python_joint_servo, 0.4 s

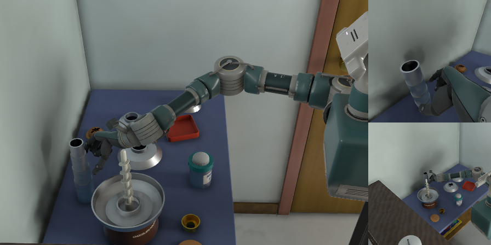R joints 89 14 -98 68 -141 60 -47, 773 45 133, 48 47 -74, 71 -71 1, 43, tips 15 7 125, 15 86 125, 6 44 74, -10 40 66, -22 39 59. Torso joints 621. Base. Camera 322 929 1051, 14 -77 -63, -98 -19 0
arm.servo_j([1.556, 0.238, -1.711, 1.192, -2.453, 1.041, -0.821])
arm.gripper.move(0.043)
arm.move_thumb(0.015, 0.007, 0.125)
arm.move_index(0.015, 0.086, 0.125)
arm.move_middle(0.006, 0.044, 0.074)
arm.move_ring(-0.010, 0.040, 0.066)
arm.move_little(-0.022, 0.039, 0.059)
torso.move(0.621)
base.move(0.000, 0.000, 0.000)

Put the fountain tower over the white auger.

arm.servo_j([1.537, 0.161, -1.710, 1.064, -2.444, 0.999, -0.850])
arm.move_middle(0.006, 0.044, 0.073)
arm.move_little(-0.021, 0.039, 0.060)
